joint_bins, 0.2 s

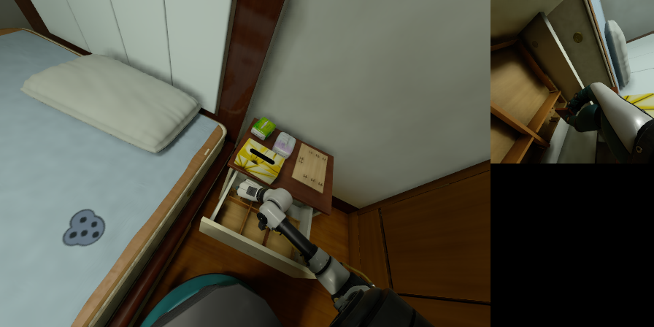R joints 2 36 113 33 -38 -37, 473 -359 87, 29 -29 -91, 74 67 2, 1, tips 15 38 125, 24 55 125, 7 54 125, -10 43 56, -22 42 51. Torso joints 20. Base. Head -33 31. Camera 298 -53 766, 37 -47 -80, -48 -84 26

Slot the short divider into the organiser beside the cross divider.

132 125 123 131 125 125 0 128 128 128 128 128 128 128 128 128 128 128 128 128 128 128 128 128 128 128 128 128
